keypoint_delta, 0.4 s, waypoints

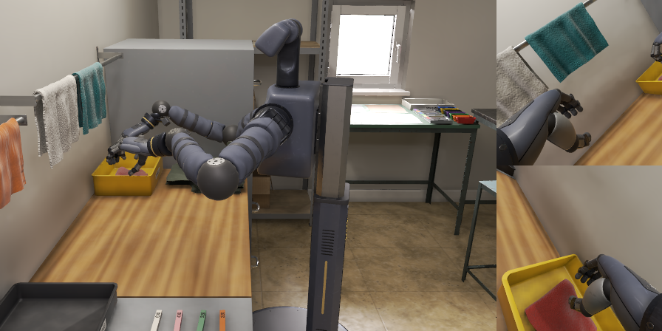R -455 599 1806, -20 98 -6, -82 -20 -53, 34, tips 15 22 124, 21 71 125, 4 71 125, -13 72 121, -27 74 109. L -370 490 1386, -53 83 19, 78 56 -27, 44, tips 15 -17 124, 21 -76 125, 4 -77 126, -13 -77 122, -28 -79 109. Base. Camera 731, 0 33 94, 100 -1 0

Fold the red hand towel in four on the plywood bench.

R507506505504499518534506475t500498500i500502500m500501500r500502500l500501500 L500500500496498501503503498t500500500i500500500m500500500r500500500l500500500
